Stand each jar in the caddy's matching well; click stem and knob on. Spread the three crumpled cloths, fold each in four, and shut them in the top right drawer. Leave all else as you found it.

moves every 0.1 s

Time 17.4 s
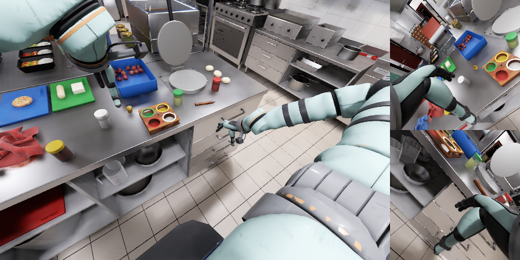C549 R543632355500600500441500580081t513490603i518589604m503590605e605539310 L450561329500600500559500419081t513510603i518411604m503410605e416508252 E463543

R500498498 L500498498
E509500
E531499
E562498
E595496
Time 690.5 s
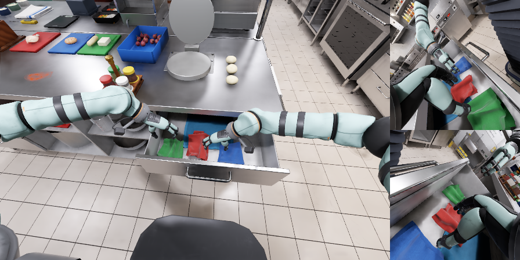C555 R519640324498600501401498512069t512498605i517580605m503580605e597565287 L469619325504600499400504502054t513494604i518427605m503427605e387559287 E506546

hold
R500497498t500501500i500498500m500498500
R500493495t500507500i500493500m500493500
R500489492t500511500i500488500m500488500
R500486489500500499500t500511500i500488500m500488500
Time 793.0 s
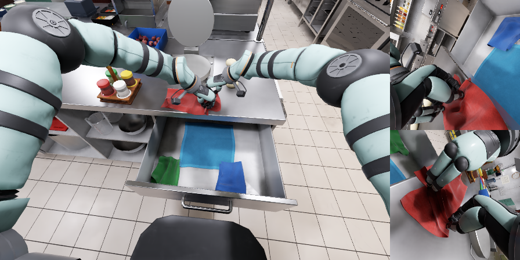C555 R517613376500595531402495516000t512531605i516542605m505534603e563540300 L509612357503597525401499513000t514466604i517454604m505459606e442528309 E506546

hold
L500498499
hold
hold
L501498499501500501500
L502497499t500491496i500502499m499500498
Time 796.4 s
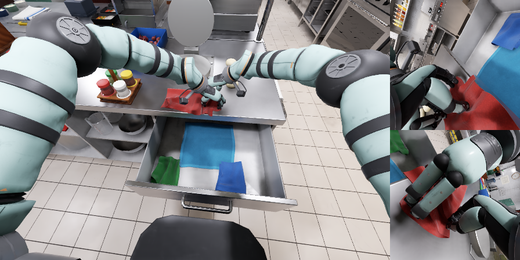C555 R517613377500595531401494516000t512531605i516542605m505534603e563540300 L515614358502597526401498513044t512489604i517432605m503432605e448530309 E506546

L499500499
L499501499
L500498499i501500500
L500498499
hold
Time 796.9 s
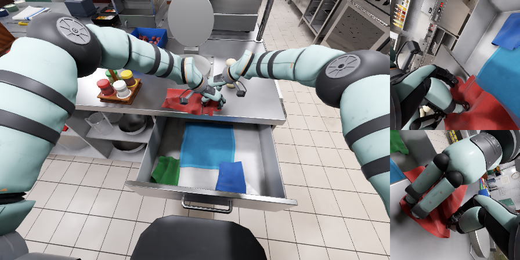C555 R517613377500595531401494516000t512531605i516542605m505534603e563540300 L515614358502597526401498513044t512489604i518432605m503432605e448530309 E506546

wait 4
L500500499
L500501499
L499502499
L499502500
Li500500501
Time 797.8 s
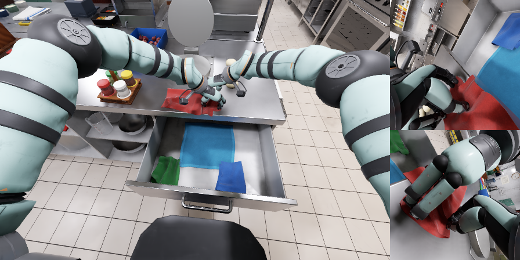C555 R517613377500595531401494516000t512531605i516542605m505534603e563540300 L515614359502597526401499513044t512489604i518432605m503432605e448531310 E506546

hold
L499503499
hold
L499503500i500499500
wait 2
Lt500499500i501500500m500501500
Lt500495500i501505500m500505500
L499503499500499502500
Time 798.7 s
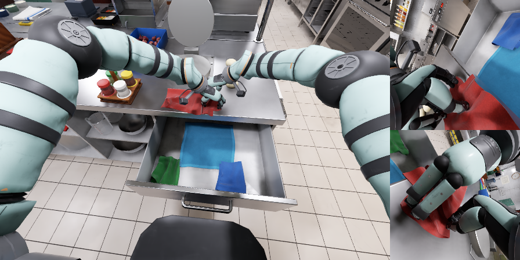C555 R517613377500595531401494516000t512531605i516542605m505534603e563541300 L515614359503597526401499513042t512488604i517433605m503434605e447531310 E506546

L498503499t500495500m500505500
Lt500496500i500505500m500505500
L497503500t500496500i500505500m500505500
L496503500t500496500m500505500
Lt500496500i501505500m500505500
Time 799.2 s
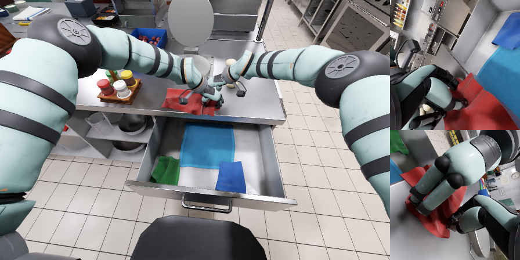C555 R517613377500595531401494516000t512531605i516542605m505534603e563541300 L514614359502597526401498512030t513482604i517437605m503442605e447530310 E506546

L497503499t500496500i501505500m500505500
Lt500496500m500505500
L497503499t500496500i501505500m500506500
Lt500496500m500506500
L497502499t500496500i500504500m500506500
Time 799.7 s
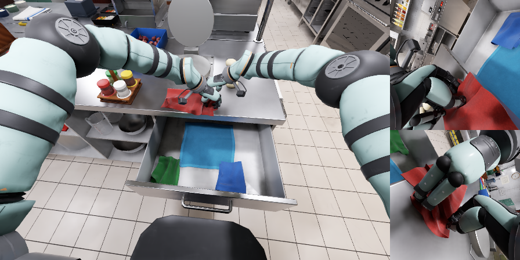C555 R517613377500595531401494516000t512531605i516542605m505534603e563540300 L514614359501597526401498512017t513476605i517443605m503450606e447530310 E506546

Lt500496500i500504500m500506499
L498503499t500495500m500506500
L498503499t500495500i500503501m500506500
L497503499t500495500i501503501m500505500
Lt500495500i501503501m500506500
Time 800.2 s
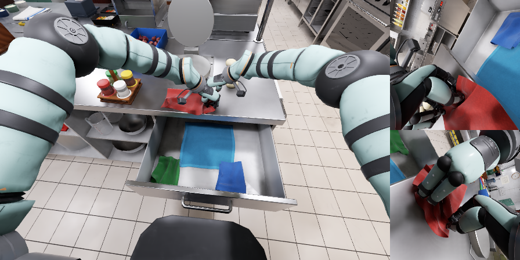C555 R517613377500595531401494516000t512531605i516542605m505534603e563540300 L513614359501597526401498512005t513470605i517449605m503458606e446530310 E506546

L497503499t500495500i501505500
Lt500494500i500505500
Lt500492499i500505500
Lt500491499i500505500
Lt500495499i500505500
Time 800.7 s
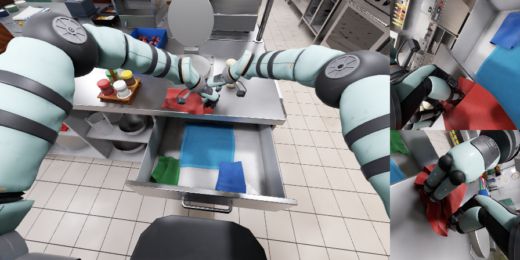C555 R517613377500595531401494516000t512531605i516542605m505534603e563541300 L513614359501597526401498512000t513468606i518456606m503459607e446530310 E506546

Lt500492498i500501499m501504497
Lt501488496i500504498m501505497
Lt501483495i499507497m501506496
hold
hold
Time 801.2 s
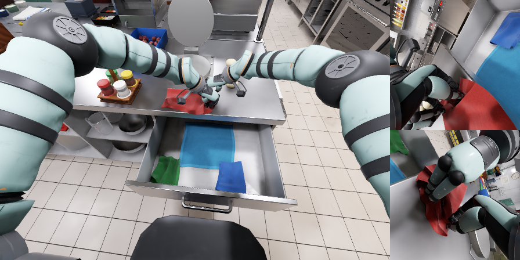C555 R517613377500595531401494516000t512531605i516542605m505534603e563540300 L513614359501597526401498512000t512467606i517458605m504459607e446530310 E506546

hold
R500497499 L499501499t502481494i500509497m500507496
R500496499 L499499499t503474491i499513495m500509495
R499494498 L499496498t503473490i499513494
R498491498 L499492497500501500500i497513494
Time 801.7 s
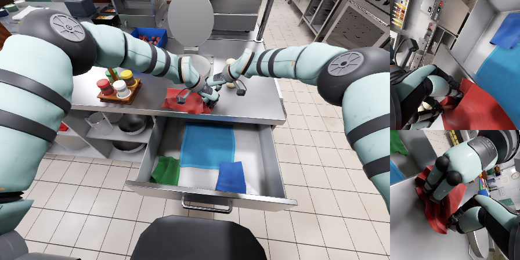C555 R516611377500595531401494516000t512531605i516542605m505534603e563539299 L512613358501597526401497512000t511464605i518457606m503463605e446529309 E506546

R498488497 L498488498t503475490
R497487497 L498486498
R497487497 L498486497500500499500
R497488497 L497486497
R496488497 L496487498
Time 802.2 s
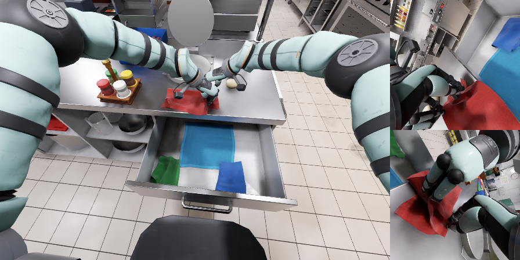C555 R515605376500595531401495516000t512531605i516542605m505534603e563534299 L511606358502597526401498513000t512457603i521458605m503463605e444524308 E506546

R496488497 L496487497
R497489498 L497488497
R497490498 L497490498t504489495i496509496
R498493498 L497492498
R499495498
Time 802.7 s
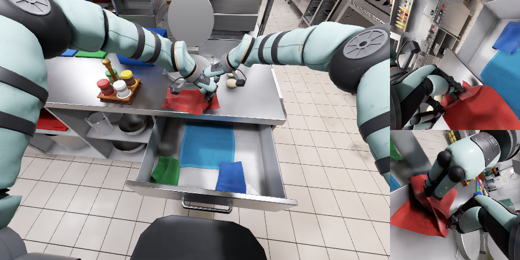C555 R513601376500595531401495516000t512531605i516542605m505534603e562531298 L510602357502597526401498513000t511450601i521462604m503466603e442520307 E506546

L500497499
R500498498 L500498499
hold
hold
R501499498 L501499499
R501501498 L502501499
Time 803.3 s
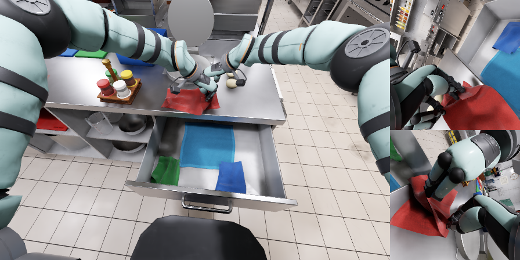C555 R513601376500595531401495516000t512531605i516542605m505534603e562531298 L510602357502597526401498513000t511450601i521462604m503466603e442520307 E506546

R502503498500501500500 L504503499
R503505499 L506504499
R504507499 L507505498
R504508498501500499500 L508506499500500500500
R504509498 L509507499
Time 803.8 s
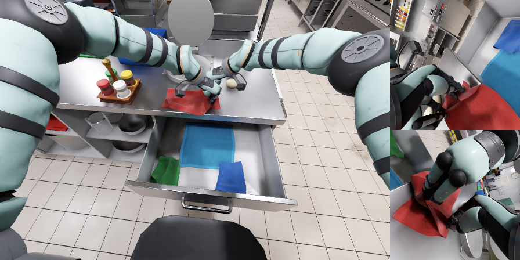C555 R515605376501595531402495517000t512531605i516542605m505534603e563533299 L513605357502597526401498513000t511450601i521462604m503466603e445523308 E506546

R504509498 L509507498
R504508498 L508506498
R504508497 L508506498
R504508496 L508506497
R504507495 L508506496
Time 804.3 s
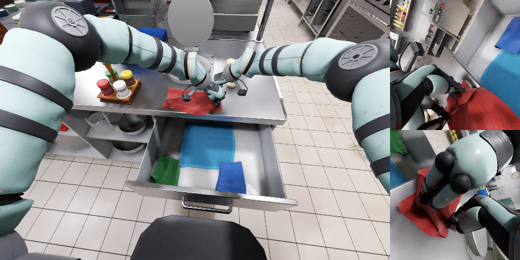C555 R517610375501595532402495517000t512531605i516542605m505534603e564536299 L518609357502597525401498513000t511450601i521462604m503466603e449527308 E506546

R503506492499501500500 L507506494
R502504490498501500500 L506505492
R500501489498500500500 L503503489
R499500488498500500500 L500501488
R499499488498500500500 L498500487
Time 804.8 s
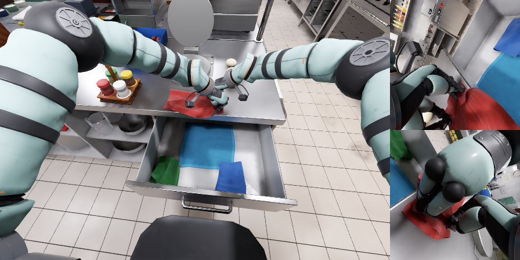C555 R518613370501596528402496518000t512531605i516542605m505534603e567535299 L520612352502597526401498513000t511450601i521462604m503466603e451527308 E506546

R498498488498500500500 L498499487
R498498488 L498499487
R498499488499500500500 L497499487
R499499489 L497499488
R498498491 L498498490
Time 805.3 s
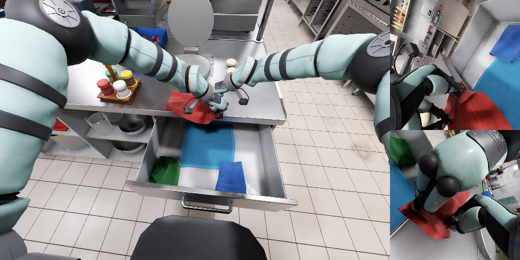C555 R517613365501596527402496518000t512531605i516542605m505534603e569531298 L519613346502597526401498513000t511450601i521462604m503466603e449523308 E506546

R498498493 L499498493
R499499495 L499499495
hold
hold
R500498499 L500498499
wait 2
L501498499i495508496
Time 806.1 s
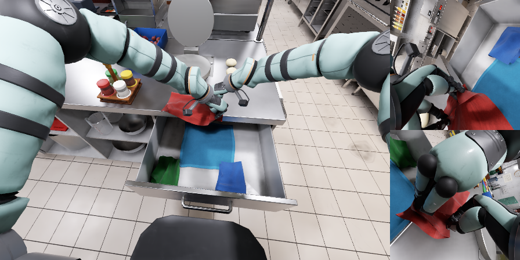C555 R517613363501596526402496518000t512531605i516542605m505534603e570530297 L519613345502597526401498513000t511450601i521462604m503466603e448522307 E506546

L503498499t503501499i496503498m500496500
L503498498t502519504i497488502m499483503
L503498498t502529504i499478502m499476503
L503498499t501536504i500475501m499475503
L503498499t502544505i501471501
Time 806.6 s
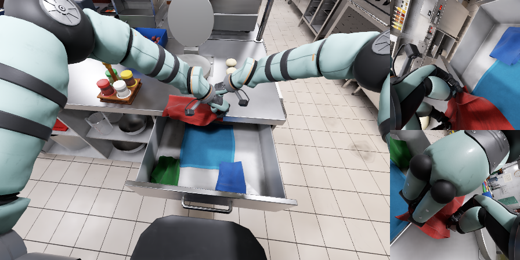C555 R517613364501596526402496518000t512531605i516542605m505534603e570530297 L520613345502597526401498513000t512450596i518460601m504462597e450522307 E506546

L503498499t502550506i500467502
L502499498t503554507i500463503m499478509
L502499498t504556508i499458503m499479509
L503499498t504557509i499455503m499480509
L503498499t507559509i498453503
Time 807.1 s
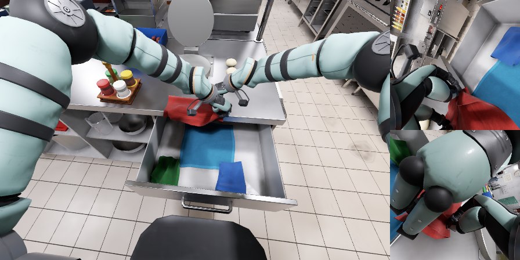C555 R517613364501596526402496518000t512531605i516542605m505534603e570530297 L522613345502597526401498513000t512451593i518459599m504459595e451523307 E506546

L503498499t509560508i497452502
Lt511562508i496451502m499480509
Lt513563507i495451501
Lt515563506i494450500
Lt517563506i492449500
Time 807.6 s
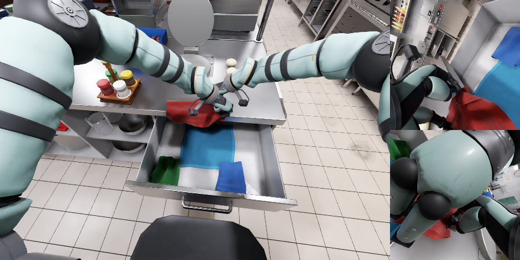C555 R517613364501596526402496518000t512531605i516542605m505534603e570530297 L523613345502597526401498513000t512450595i517458600m503458596e452523307 E506546

Lt514563506i492448499m500481508
Lt512562506i491447499
hold
Lt511563505
Lt511563505
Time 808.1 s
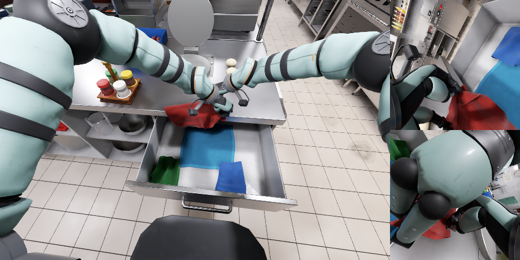C555 R517613364501596526402496518000t512531605i516542605m505534603e570530297 L523613345502597526401498513000t511450596i517459601m503458596e452523307 E506546

Lt510563505
Lt509563505
Lt508564505i492445498
Lt507564505i493445498
Lt506564505
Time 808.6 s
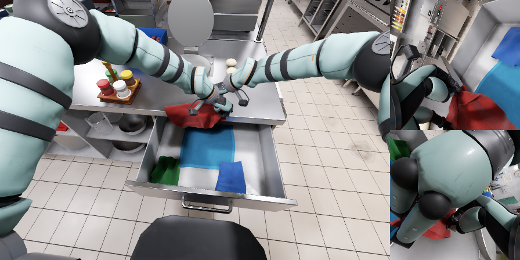C555 R517613364501596526402496518000t512531605i516542605m505534603e570530297 L523613345502597526401498513000t511450596i517459601m503458596e452523307 E506546

Lt505565505
Lt504565504i494445498
Lt503566504
Lt502566504
Lt501566504
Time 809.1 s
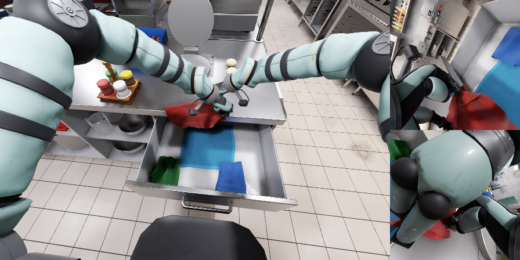C555 R517613364501596526402496518000t512531605i516542605m505534603e570530297 L523613345502597526401498513000t511450596i517459601m503458596e452523307 E506546

Lt500566504i495445498
Lt499567503
Lt498567503
Lt497567503i496445498
Lt496567502
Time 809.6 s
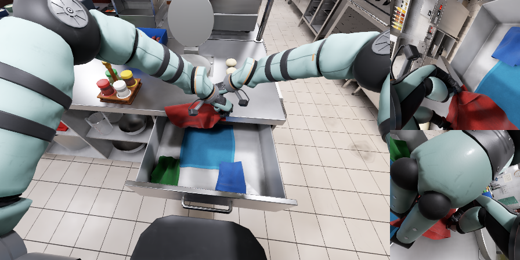C555 R517613364501596526402496518000t512531605i516542605m505534603e570530297 L523613345502597526401498513000t511450596i517459601m503458596e452523307 E506546

Lt496568502
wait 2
Lt497569502i497445498
hold
Lt496569502
Lt495568502
hold
Lt496567502
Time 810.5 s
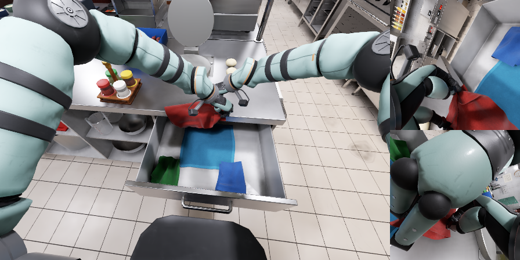C555 R517613364501596526402496518000t512531605i516542605m505534603e570530297 L523613345502597526401498513000t511448598i517457602m503456596e452523307 E506546

hold
Lt501567502i497448497
Lt503565502
Lt504563503
Lt505560503
Lt506558504
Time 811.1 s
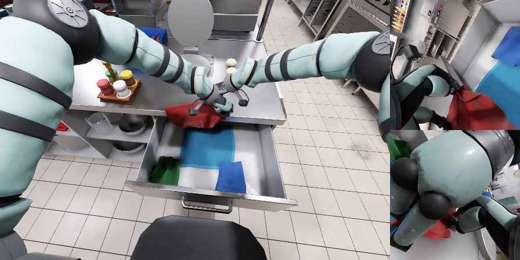C555 R517613364501596526402496518000t512531605i516542605m505534603e570530297 L523613345502597526401498513000t510447599i517456602m503455596e452523307 E506546

Lt507557504
Lt508554504
Lt507543505i498456501m500493509
Lt508544504m500492508
Lt508544503i497450499m500487508
Lt509549504i497443497m499480509
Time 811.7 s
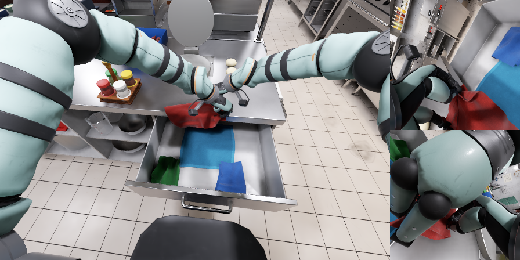C555 R517613364501596526402496518000t512531605i516542605m505534603e570530297 L523613345502597526401498513000t511452595i517458602m504459594e452523307 E506546

Lt507554504i496437493m498471510
Lt507559505i495438489m499470511
Lt499517502i498477489m501481503
Lt497498503i500492495m501487501
Lt496491503i503500500m502489500
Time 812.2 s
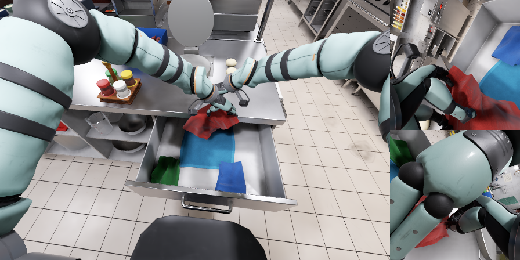C555 R517613363501596526402496518000t512531605i516541605m504532602e570530297 L522613345501597526401498512077t517503603i511400597m503428605e452523307 E506546

Lt496494501i504505502
Li504510504m502492499
Li504513505
Li504514505m501492500
Li504515504m500491500
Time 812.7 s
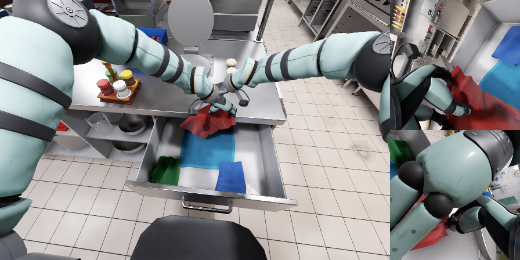C555 R517613363501596526402496518000t512531605i516541605m504532602e570530297 L522613345501597526401498512066t513497604i515409601m504427605e452523307 E506546

Li503515503m500490500
Li503514502m500489500
Li502514502m500487500
Li501513501m499486500
Li500512501m499484500
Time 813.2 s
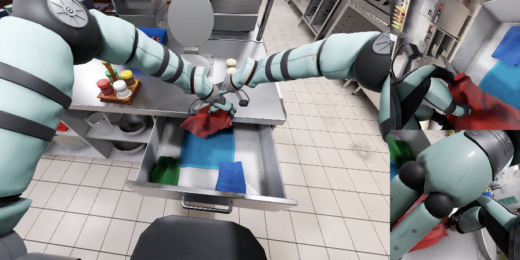C555 R517613363501596526402496518000t512531605i516541605m504532602e570530297 L522613345501597526401498512059t513497604i519421605m504430605e452523307 E506546

Li500512501m499483500
Lm499482500
Lm499482500
Lm500482499
Li500505500
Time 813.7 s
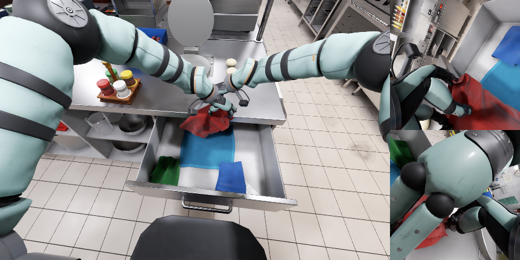C555 R517613363501596526402496518000t513530606i516541605m504531602e570530297 L522613345501597526401498512058t513497604i518427606m503425605e452523307 E506546

Li500504500
Li500503500
Lm501483498
Li500502500
hold
Li499502500
L501498497
Li500502500
L500498497m502484498
L498498498m502485499
L497497498
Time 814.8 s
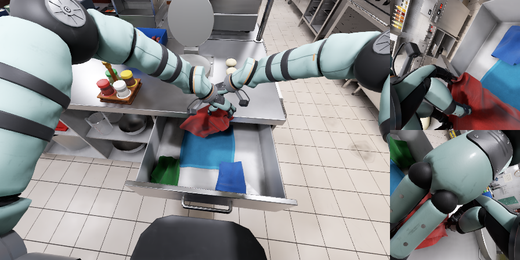C555 R517613363501596526402496518000t513530606i516541605m504531602e570530297 L522612345501597526401498512061t513497604i518424605m503423605e451523307 E506546

L497497498
L497497498
L497498498m501488498
L498498498m501490498
L499498498m501491499
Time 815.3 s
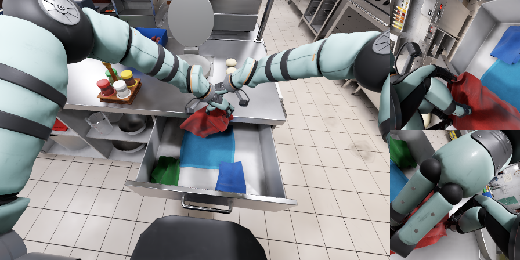C555 R517613363501596526402496518000t513530605i516541605m504531602e570530297 L520612346501597526401498512062t513497604i518423605m504420605e450522307 E506546

Lm500492499
L500498498i500505501
Lm500493500
Lm500494500
Li499506500m500495500
hold
Lm500495500
Lm500495500
hold
Li500503500m500495499
L499497498
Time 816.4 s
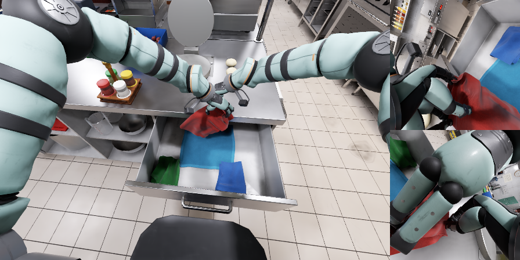C555 R517613363501596526402496518000t513530605i516541605m504531602e570530297 L520612345502597526401498513060t513497604i517426605m504424605e449522307 E506546

L499494498500501499500
L498493499i500502500m499495500
L498493499
L498493498i500501500
L498493498
